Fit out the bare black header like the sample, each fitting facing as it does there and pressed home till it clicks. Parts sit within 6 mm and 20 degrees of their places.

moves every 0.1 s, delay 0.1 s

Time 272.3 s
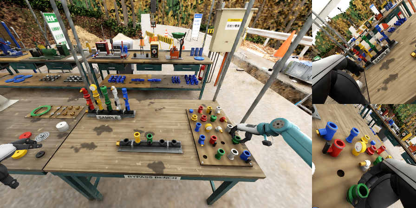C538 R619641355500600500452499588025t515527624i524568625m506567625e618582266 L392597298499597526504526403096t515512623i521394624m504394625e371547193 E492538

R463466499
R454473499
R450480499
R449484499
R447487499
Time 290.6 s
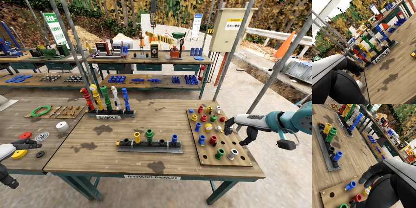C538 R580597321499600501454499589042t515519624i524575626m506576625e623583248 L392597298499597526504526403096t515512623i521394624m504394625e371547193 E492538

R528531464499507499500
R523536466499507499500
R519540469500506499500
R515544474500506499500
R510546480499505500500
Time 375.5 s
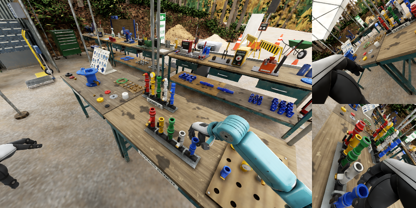C538 R547618335499600500469500595026t515526625i525567626m506567625e602600265 L392598298499597526504526403096t515512623i521394624m504394625e371547193 E492538

R500499500t500499500i500503500m500503500
R500496500t500498500i500503500m500503500
R500487500t500495500i500505500m500505500
R501481499m500503500
R504486490t501497500i499502500
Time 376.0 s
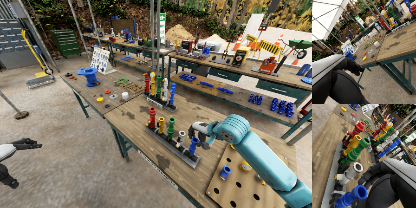C538 R547616334499600500469500595034t514523625i525571626m506572625e602600266 L392598298499597526504526403096t515512623i521394624m504394625e371547194 E492538

R506495481
R505506484
R503512493
R502513498
R502516498
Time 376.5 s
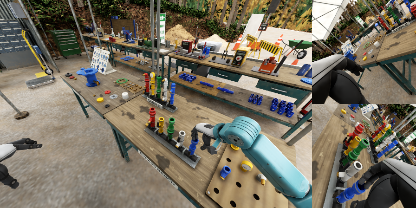C538 R548614329499600501469498595038t515520625i524573626m506573625e605599262 L392598298499597526504526403096t515512623i521394624m504394625e371547194 E492538

R503519497
R503520497i500501500
R503520497
Rm500502502
Ri500501501
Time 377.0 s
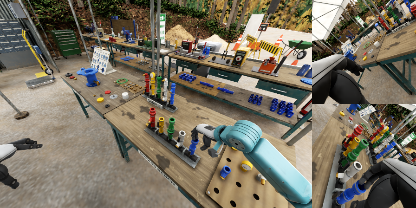C538 R549615330497600505469495595037t515520625i524573624m506572624e606599260 L392598298499597526504526403096t515512623i521394624m504394625e371547194 E492538

hold
Ri500501502m501502503
R502512498
R500500500m501503503
R507493503
R521489507
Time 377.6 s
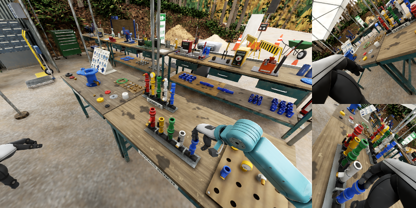C538 R549614329498600503469497595039t515520625i524574626m507574626e606599261 L392598298499597526504526403096t515512623i521394624m504394625e371547194 E492538

R536492510m499500500
R546502512i500499500m499499499
R550509513t500498500i500501499m499500498e519487480
R551513514e515490480
R551515514e512491484
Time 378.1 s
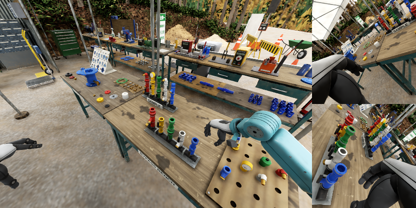C538 R567613334499600500469500595039t515520625i524574626m506574626e614592256 L392597298499597526504526403096t515512623i521394624m504394625e371547193 E492538

R550516513e510492487
R550517513e507493491
R549519513
R549520513
R548522512500500499500
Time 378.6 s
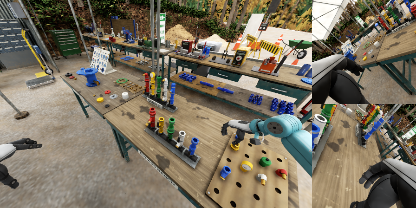C538 R594621341499600500469500595042t515518625i524575625m506575625e619588251 L392598298499597526504526403096t515512623i521394624m504394625e371547193 E492538

R542523511
R532523508
R520518505
R508509502
hold
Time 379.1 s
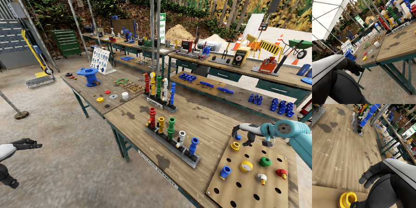C538 R613633346499600500469500595042t515518625i524575625m506575625e619587253 L392598298499597526504526403096t515512623i521394624m504394625e371547193 E492538

hold
R500500500
hold
R500506500
R499517500
